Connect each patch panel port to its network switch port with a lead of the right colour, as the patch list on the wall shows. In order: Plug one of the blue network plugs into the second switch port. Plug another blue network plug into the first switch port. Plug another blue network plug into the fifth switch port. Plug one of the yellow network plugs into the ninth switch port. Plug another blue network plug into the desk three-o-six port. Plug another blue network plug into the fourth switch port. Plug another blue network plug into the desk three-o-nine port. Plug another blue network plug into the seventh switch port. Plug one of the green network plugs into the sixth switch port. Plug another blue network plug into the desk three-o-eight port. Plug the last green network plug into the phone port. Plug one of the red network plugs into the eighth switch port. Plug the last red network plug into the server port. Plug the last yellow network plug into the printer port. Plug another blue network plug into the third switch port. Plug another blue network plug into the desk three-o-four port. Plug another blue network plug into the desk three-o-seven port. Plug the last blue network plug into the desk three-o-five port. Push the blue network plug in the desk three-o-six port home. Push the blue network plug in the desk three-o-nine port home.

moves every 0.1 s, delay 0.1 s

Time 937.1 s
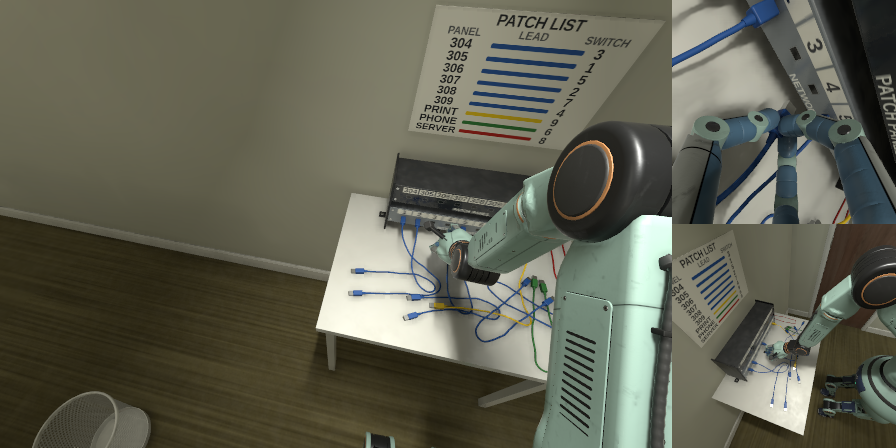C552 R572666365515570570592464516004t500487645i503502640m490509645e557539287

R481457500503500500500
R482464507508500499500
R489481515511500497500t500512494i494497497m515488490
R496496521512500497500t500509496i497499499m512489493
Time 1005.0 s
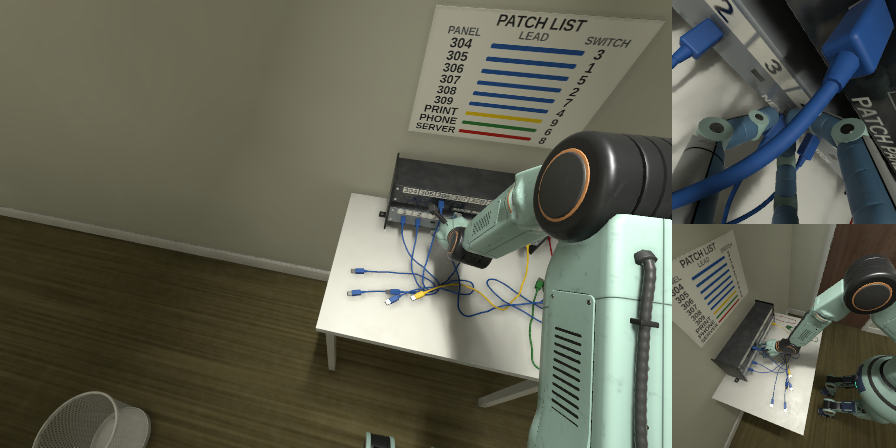C552 R577672377519568571596471501011t500486648i510505646m488510647e559550296

R499498500
hold
R500499501
R500500502
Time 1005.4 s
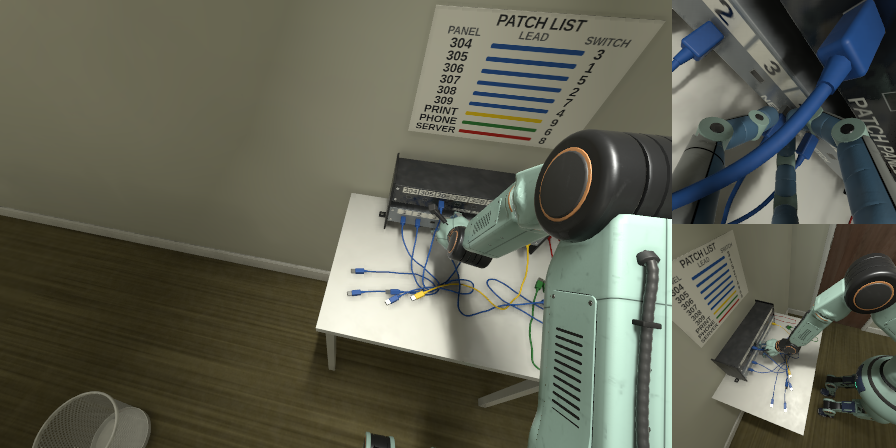C552 R576671377520568571596471501012t500486648i510505646m488510648e559550296

R501500503
hold
R500500502
hold
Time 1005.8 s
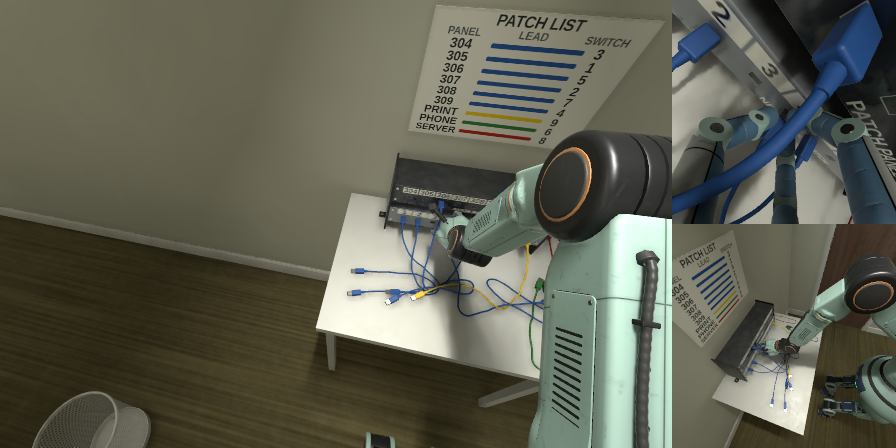C552 R577671378519568571596471501012t500486648i510505646m488509648e559550296

hold
hold
hold
hold
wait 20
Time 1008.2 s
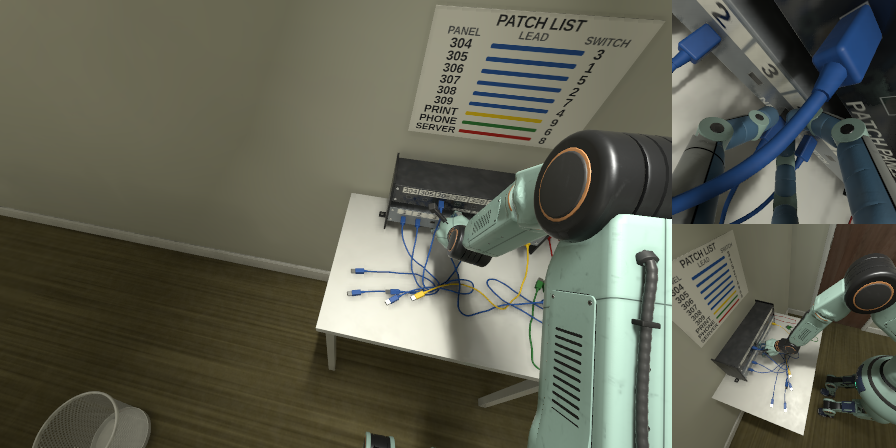C552 R577671378520568571596471501011t500486648i510506646m487509648e559550296

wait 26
R501501500t500506497i497498498m507494496
Rt500511495i492495495m512491493
Rt500515493i486492492m518488489
Rt500512494i491495495m514489491
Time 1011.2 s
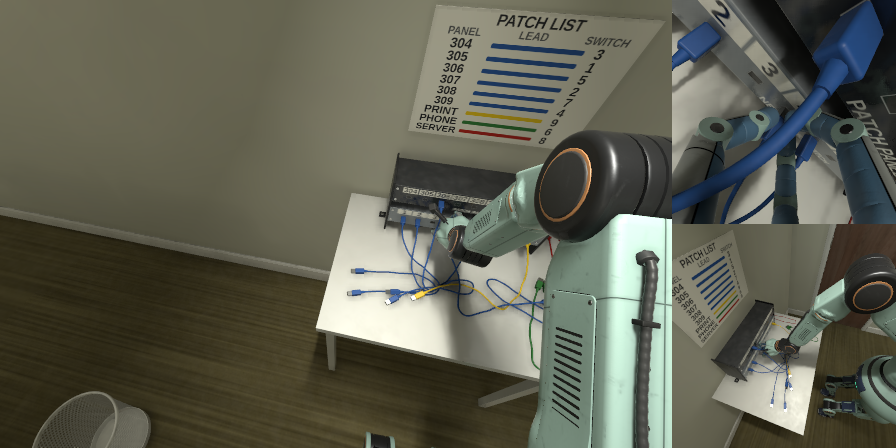C552 R577671378519568571596471501007t500487647i505503643m489510647e559550296

Rt500510496i497498499m511489493
R500500501t500510495i497498498m512488492
hold
Rt500511495i496498498m513488492
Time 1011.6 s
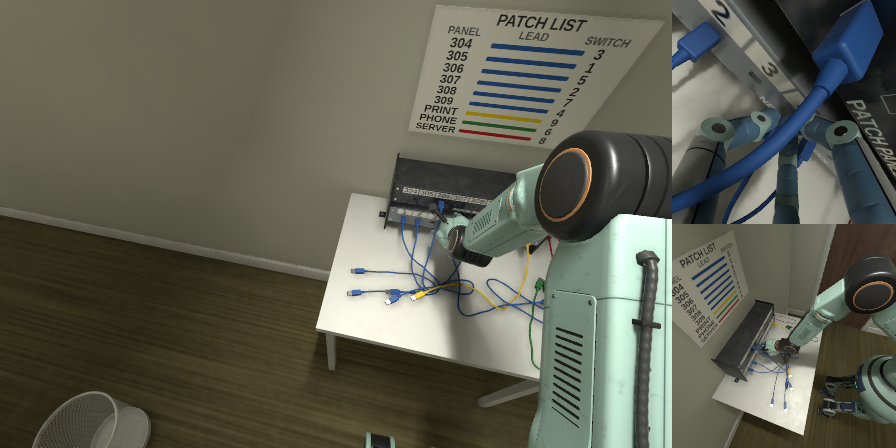C552 R577671378519568571596471501004t500488647i503502642m490511647e559550296

Rt500511494i496498497
Rt500512494i495497497m514487491
hold
hold
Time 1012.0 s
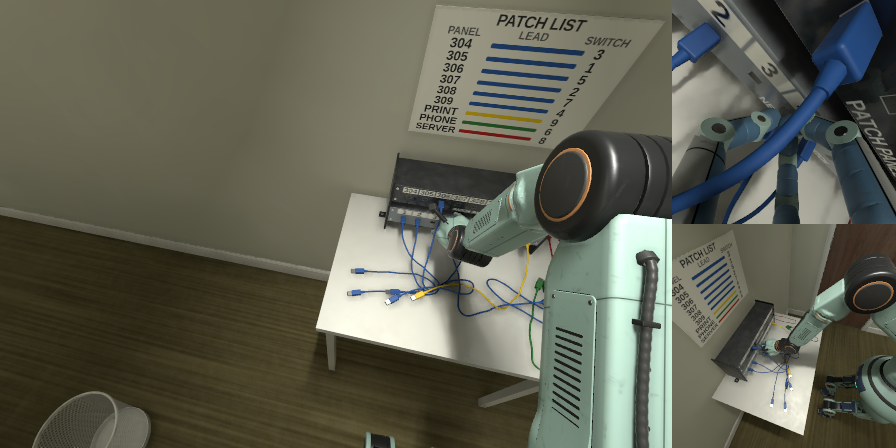C552 R577671378519568571596471501004t500488647i503502642m490511647e559550296

Rt500511495i496498498m513488492
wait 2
R500501502i497498498m512488492
R501501503t500510495
R501501505i498499499m511489493
R501501505t500509495
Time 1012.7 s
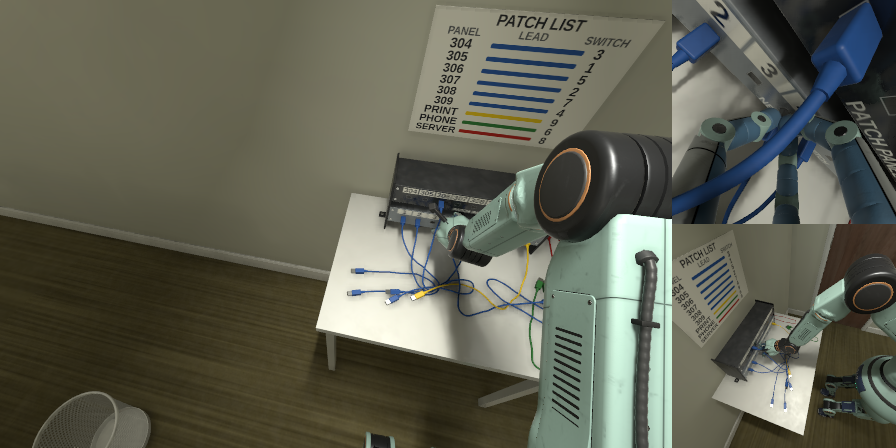C552 R577671378519568571596471501004t500488647i502502642m490511647e559550296

R501501505t500509496
hold
Rt500510495i498498499m512488492
Ri497498499
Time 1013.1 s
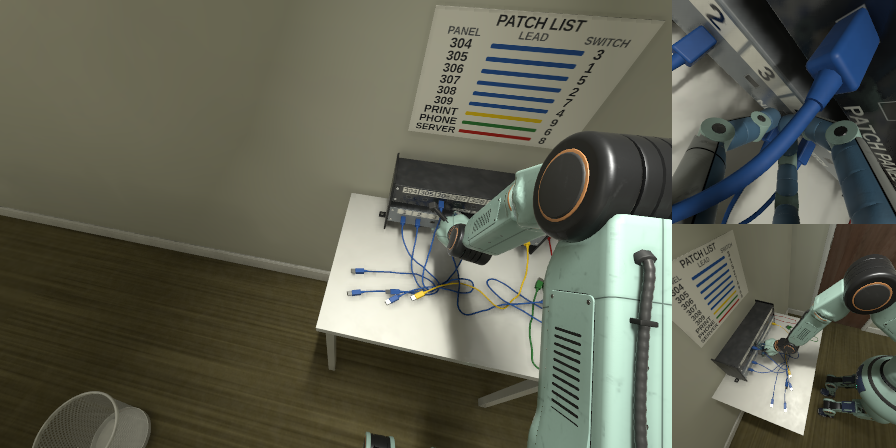C552 R577671379519568571596471501004t500488647i502501642m490510647e559550296

hold
Ri498499499
R500501502m512489493
R500501501t500506497i502501501m508492495
R500501500t500498498i509505503m500496497
R500500499t500493500i514508505m494499499
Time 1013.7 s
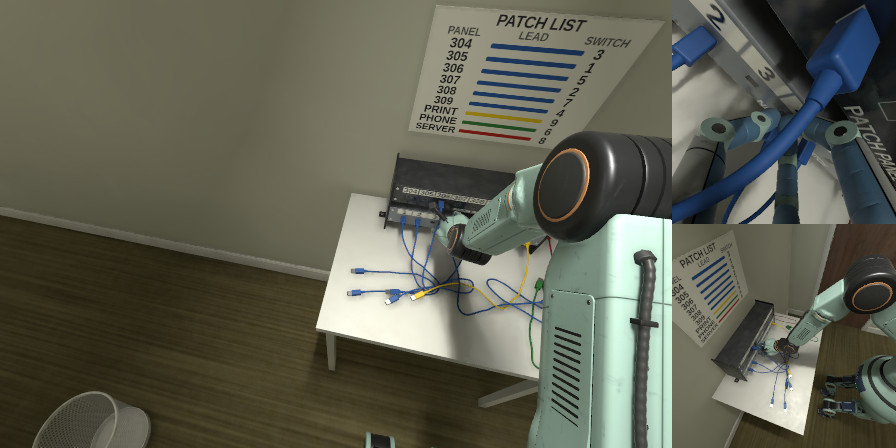C552 R577671379519568571596471501005t500488647i503502642m490511648e559550296

R500500497t500492500i514508504m493500499
R499499492t500494500i515508504m493500500
R497500487t500497500i513508503m495500500
R497504485t500499500i505503501m499500500
